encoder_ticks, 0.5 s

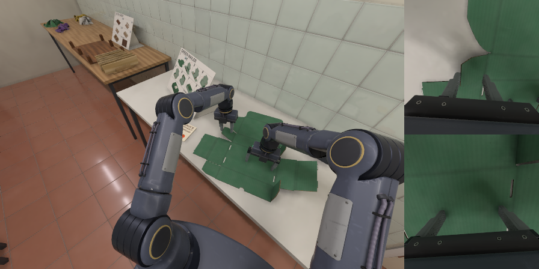R joints -20 57 -4 80 -21 52 32, 536 -41 15, 0 0 -100, -1 -100 0, 109. L joints 2 61 10 50 -21 71 9, 649 167 55, 0 -17 -99, 0 -99 17, 45. Torso joints 450. Base. Camera 43 34 683, 61 28 -74, 42 -91 0
1816,2692,2007,2953,1814,2639,2417,109,2076,2746,2164,2615,1813,2852,2154,45,450,0,0,2048

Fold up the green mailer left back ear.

1820,2704,2007,2954,1813,2630,2416,110,2073,2743,2235,2597,1904,2867,2155,44,449,0,0,2048
